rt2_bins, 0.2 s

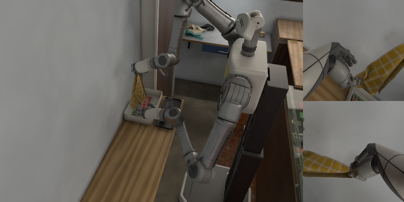R 620 7 470, 49 -62 -62, 79 62 1, 0, tips 17 43 135, 24 54 136, 8 53 136, -12 52 132. L 553 90 289, 58 -74 -34, -79 -62 0, 42, tips 14 -21 134, 25 -80 135, 7 -80 135, -12 -80 131. Base. Camera 178 1222 1371, 21 -72 -66, -96 -29 1

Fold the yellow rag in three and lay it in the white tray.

0 128 128 128 128 128 128 255 128 128 128 128 128 128 128 128 128 128 128 128 129 127 128 127 132 127 150 128 128 128 128 128 128 128 128 128 128 128 128 128 128 128
